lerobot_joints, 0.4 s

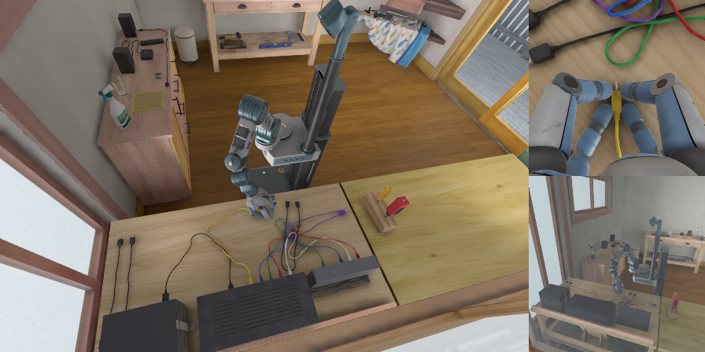R joints -45 -6 28 121 -35 27 62, 245 481 23, -41 32 -86, 91 18 -37, 22, tips 0 -21 156, 19 0 155, 0 20 155, -20 0 155. Torso joints 557. Base. Camera 440 966 1083, -18 -54 -82, -97 22 7
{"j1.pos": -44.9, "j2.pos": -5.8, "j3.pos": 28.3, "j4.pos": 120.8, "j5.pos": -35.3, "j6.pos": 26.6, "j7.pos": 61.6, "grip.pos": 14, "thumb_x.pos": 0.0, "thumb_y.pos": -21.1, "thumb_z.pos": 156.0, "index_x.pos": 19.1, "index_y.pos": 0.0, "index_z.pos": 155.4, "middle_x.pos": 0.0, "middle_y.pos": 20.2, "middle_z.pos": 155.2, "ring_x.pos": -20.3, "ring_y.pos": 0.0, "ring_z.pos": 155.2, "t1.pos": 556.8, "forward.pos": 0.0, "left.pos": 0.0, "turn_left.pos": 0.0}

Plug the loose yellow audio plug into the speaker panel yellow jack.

{"j1.pos": -44.7, "j2.pos": -5.8, "j3.pos": 27.5, "j4.pos": 121.2, "j5.pos": -35.5, "j6.pos": 27.0, "j7.pos": 61.8, "grip.pos": 10, "thumb_x.pos": 0.0, "thumb_y.pos": -19.0, "thumb_z.pos": 155.7, "index_x.pos": 16.1, "index_y.pos": 0.0, "index_z.pos": 154.7, "middle_x.pos": 0.0, "middle_y.pos": 16.5, "middle_z.pos": 154.2, "ring_x.pos": -16.6, "ring_y.pos": 0.0, "ring_z.pos": 154.2, "t1.pos": 556.7, "forward.pos": 0.0, "left.pos": 0.0, "turn_left.pos": 0.0}
